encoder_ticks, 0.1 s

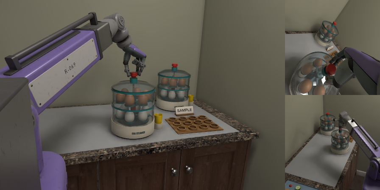R joints 37 110 72 -18 -79 29, 517 -408 275, -1 1 -100, 38 -93 -1, 36, tips 14 20 122, 24 72 123, 6 71 122, -8 28 65, -17 31 56. Torso joints 698. Base. Camera -388 -167 440, 92 -29 -27, -29 -96 3
2470,3303,72,1840,1155,2379,36,14,20,122,24,72,123,6,71,122,-8,28,65,-17,31,56,698,0,0,2048

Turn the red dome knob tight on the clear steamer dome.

2547,3305,67,2103,1205,1964,38,15,21,122,24,73,123,6,73,123,-9,29,71,-17,31,61,698,0,0,2048
